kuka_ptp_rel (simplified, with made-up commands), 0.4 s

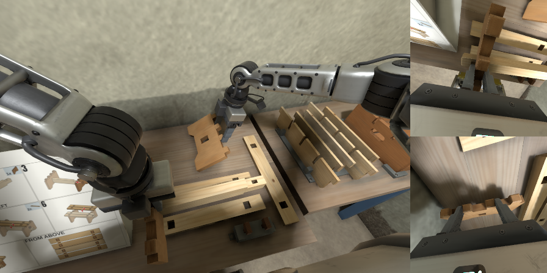R joints 76 37 -95 81 -88 67 -50, 502 -156 83, 0 23 -97, -100 -2 0, 72. L joints 120 17 -124 135 -85 54 109, 255 64 176, 0 0 -100, 1 -100 0, 18. Torso joints 466. Base. Head -12 50. Camera 116 -16 535, 63 -13 -77, -21 -98 0

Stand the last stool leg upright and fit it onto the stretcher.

R: PTP_REL {A1 9.11, A2 -14.15, A3 -7.91, A4 -1.72, A5 -9.21, A6 18.82, A7 15.61}
R: GRIP(61.5)
L: GRIP(0.1)
